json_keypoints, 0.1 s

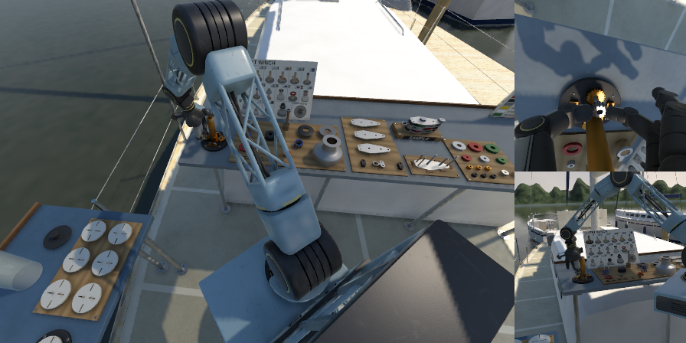R 815 -70 56, 7 -25 -96, 84 -51 20, 19, tips 0 -23 158, 30 95 177, 0 18 160, -30 107 171. Base. Camera 2 162 771, 50 -34 -79, -56 -83 0
{"arm": {"points": [806.3, -39.0, 171.6, 798.4, -59.7, 52.1, 830.7, -79.5, 59.7], "thumb": [0.0, -23.4, 157.7], "index": [30.3, 94.9, 176.5], "middle": [0.0, 18.5, 159.9], "ring": [-30.3, 106.7, 171.2]}, "base": [0.0, 0.0, 0.000]}

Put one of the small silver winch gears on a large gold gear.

{"arm": {"points": [805.5, -38.5, 168.5, 803.8, -62.9, 50.4, 823.9, -75.2, 55.0], "thumb": [0.0, -16.9, 154.4], "index": [30.3, 94.8, 176.6], "middle": [0.0, 9.6, 155.2], "ring": [-30.3, 108.1, 170.9]}, "base": [0.1, 0.0, 0.000]}
